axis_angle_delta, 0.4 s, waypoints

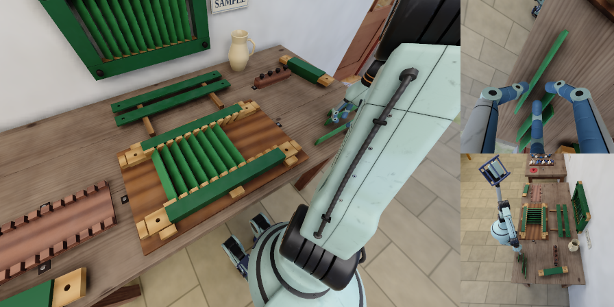R 147 -436 67, -1 0 -100, 99 -11 -1, 32, tips 0 -24 147, 20 12 147, -21 12 146. Base. Head -37 56. Camera 34 168 517, 45 -33 -83, -60 -80 0

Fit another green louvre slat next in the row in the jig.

position: -0.2 0.0 -4.7; gripper: 3.1; thumb: 0.0 -0.1 -0.1; index: 0.0 0.0 0.0; middle: 0.0 0.0 0.0
base: 0.0 0.0 0.0
head: 0.1 0.0
